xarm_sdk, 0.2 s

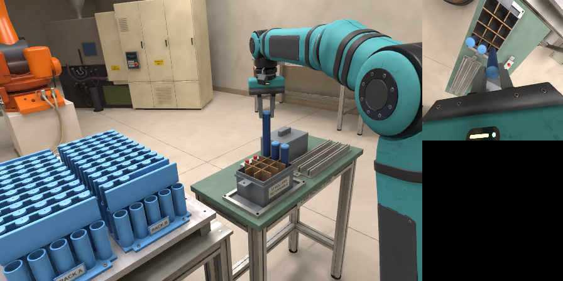R 470 -539 236, 0 0 -100, 93 37 0, 26. Camera 211 358 536, 43 -82 -38, -90 -44 -8
arm.set_servo_cartesian([469.9, -538.6, 236.5, -179.8, -0.1, 111.9])
arm.set_gripper_position(198)

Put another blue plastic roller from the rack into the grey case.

arm.set_servo_cartesian([470.0, -539.2, 185.9, -179.9, 0.0, 111.9])
arm.set_gripper_position(0)
